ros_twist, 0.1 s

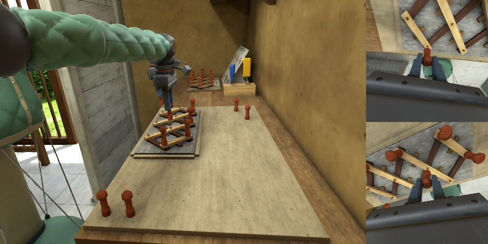R 718 163 141, 0 0 -100, 0 -100 0, 23. L 623 341 140, 0 0 -100, 0 -100 0, 23. Camera 969 -578 387, -24 89 -37, 97 24 -7

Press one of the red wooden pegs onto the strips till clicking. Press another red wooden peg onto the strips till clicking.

right_twist: {linear: {x: 0.000, y: 0.001, z: 0.000}, angular: {x: 0.00, y: 0.00, z: 0.00}}
right_gripper: {position: 0.000}
left_twist: {linear: {x: -0.001, y: 0.001, z: 0.000}, angular: {x: 0.00, y: 0.00, z: 0.00}}
left_gripper: {position: 0.000}
